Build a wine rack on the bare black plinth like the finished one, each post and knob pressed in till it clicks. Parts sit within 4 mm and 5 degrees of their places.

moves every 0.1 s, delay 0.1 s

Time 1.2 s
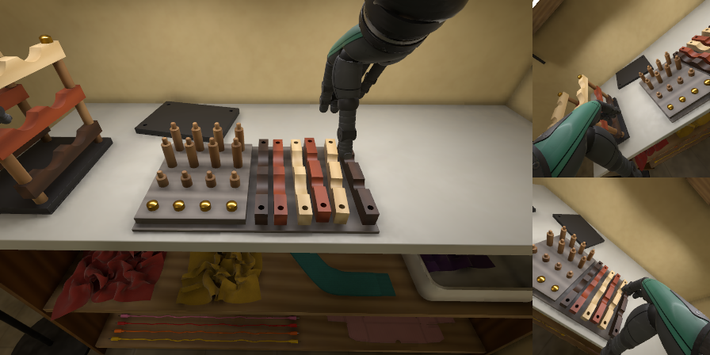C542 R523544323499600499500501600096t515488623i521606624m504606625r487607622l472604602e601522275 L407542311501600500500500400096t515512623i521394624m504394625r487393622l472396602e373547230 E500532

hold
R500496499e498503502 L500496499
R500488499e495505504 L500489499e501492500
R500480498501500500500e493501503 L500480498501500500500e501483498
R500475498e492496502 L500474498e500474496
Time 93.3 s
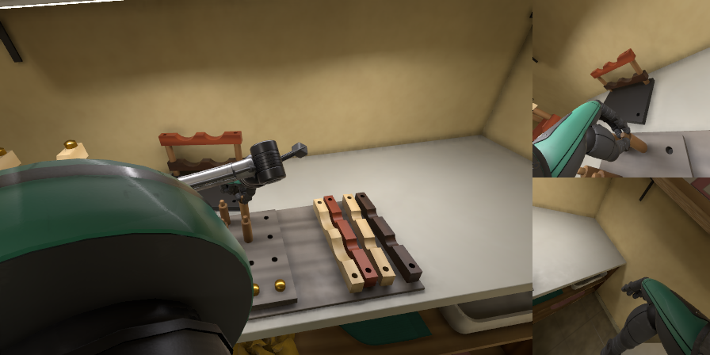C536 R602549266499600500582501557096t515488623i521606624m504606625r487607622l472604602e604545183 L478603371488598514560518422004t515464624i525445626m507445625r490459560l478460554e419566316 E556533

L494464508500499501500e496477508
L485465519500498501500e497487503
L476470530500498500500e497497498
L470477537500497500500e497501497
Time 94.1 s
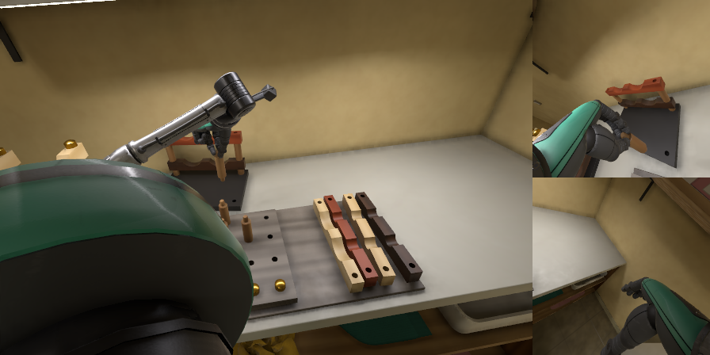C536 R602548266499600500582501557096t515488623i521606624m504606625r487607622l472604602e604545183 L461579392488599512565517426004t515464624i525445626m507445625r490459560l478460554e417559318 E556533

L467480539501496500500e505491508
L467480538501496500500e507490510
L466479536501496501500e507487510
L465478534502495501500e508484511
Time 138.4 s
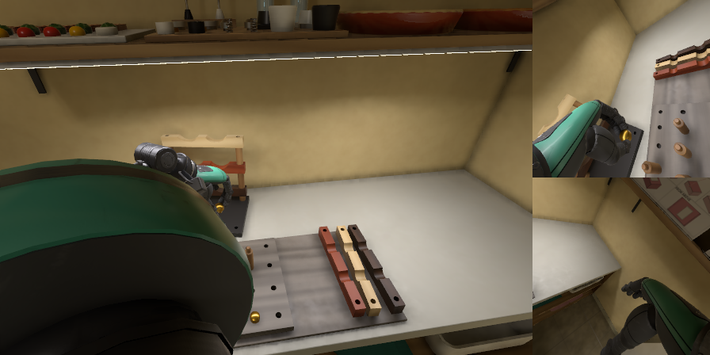C534 R607550269499600500583500557096t515488623i521606624m504606625r487607622l472604602e603555192 L466605374501600510435508425015t515467624i523437625m506439624r490458556l478458551e412584281 E556533

L483487522502482499500e501497511
L483487522501481499500e500496512
L483488522501481500500
L482488522502482500500
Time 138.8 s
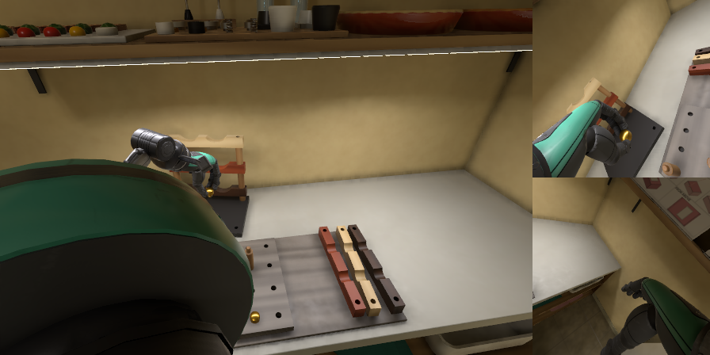C534 R607550269499600500582500557096t515488623i521606624m504606625r487607622l472604602e603555192 L459600384499599511459510409015t515467624i523437625m506439624r490458556l478458551e413583286 E556533

L483487522502482499500
L483487522502482499500
L483488522502482500500
L483488522501482500500
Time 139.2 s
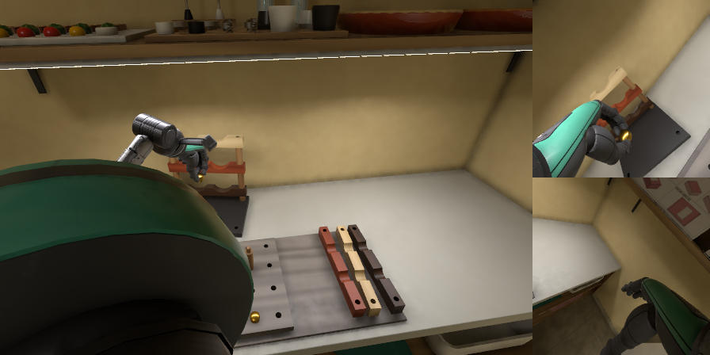C534 R607550269499600500583500557096t515488623i521606624m504606625r487607622l472604602e603555192 L451595394497599513485512402015t515467624i523437625m506439624r490458556l478458551e414582293 E556533

L483487522501482500500
L483487523502482500500
L483488523502482499500
L484488522501482499500e504486521
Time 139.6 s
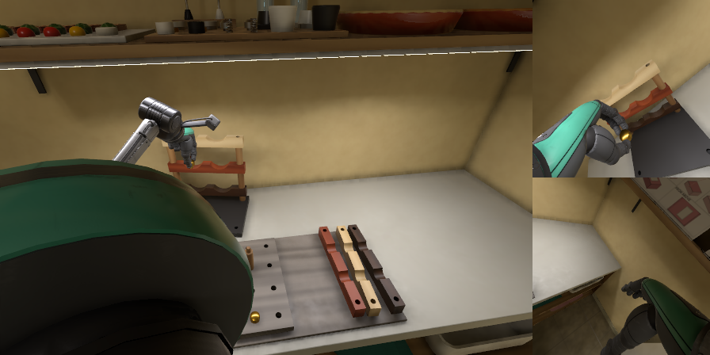C534 R607550269499600500583500557096t515488623i521606624m504606625r487607622l472604602e603555192 L443589404494599513512514402015t515467624i523437625m506439624r490458556l478458551e416579301 E556533

L484488522501481500500e504484522
L483487522502481500500e505484522
L483488522502482499500
L484488522501482499500
